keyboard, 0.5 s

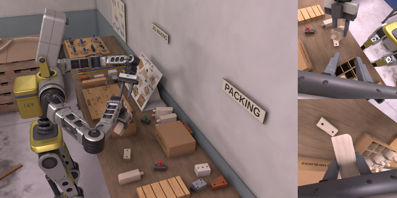R -144 950 1268, 7 93 37, -85 -14 51, 40. L -136 848 1419, -22 75 -62, -94 1 35, 40. Base. Camera 1136, 0 53 85, 100 0 0

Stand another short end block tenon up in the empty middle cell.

R> a13 r23 w69 i7 q9 l11 x10 L> d2 r1 s2 q1 j1
